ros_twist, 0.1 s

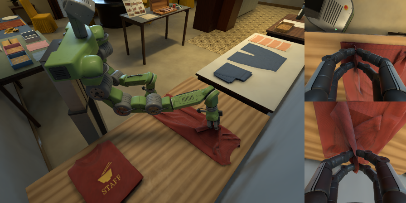R 704 -378 926, 27 -22 -94, 63 77 0, 0, tips 19 -8 144, 18 8 144, -18 8 144, -18 -7 144. L 371 -35 852, -1 0 -100, 85 53 -1, 0, tips 18 8 144, 18 -7 144, -18 -7 144, -18 8 144. Base. Camera 226 -817 1694, 14 69 -71, 98 -21 -2

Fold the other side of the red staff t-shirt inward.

right_twist: {linear: {x: 0.056, y: 0.041, z: -0.077}, angular: {x: -0.06, y: -0.06, z: 0.33}}
right_gripper: {position: 0.000}
right_thumb: {thumb_x: 0.000, thumb_y: 0.000, thumb_z: 0.000}
right_index: {index_x: 0.000, index_y: 0.000, index_z: 0.000}
right_middle: {middle_x: 0.000, middle_y: 0.000, middle_z: 0.000}
right_ring: {ring_x: 0.000, ring_y: 0.000, ring_z: 0.000}
left_twist: {linear: {x: 0.017, y: 0.010, z: -0.034}, angular: {x: 0.00, y: 0.00, z: 0.00}}
left_gripper: {position: 0.000}
left_thumb: {thumb_x: 0.000, thumb_y: 0.000, thumb_z: 0.000}
left_index: {index_x: 0.000, index_y: 0.000, index_z: 0.000}
left_middle: {middle_x: 0.000, middle_y: 0.000, middle_z: 0.000}
left_ring: {ring_x: 0.000, ring_y: 0.000, ring_z: 0.000}
cmd_vel: {linear: {x: 0.000, y: 0.000}, angular: {z: 0.00}}
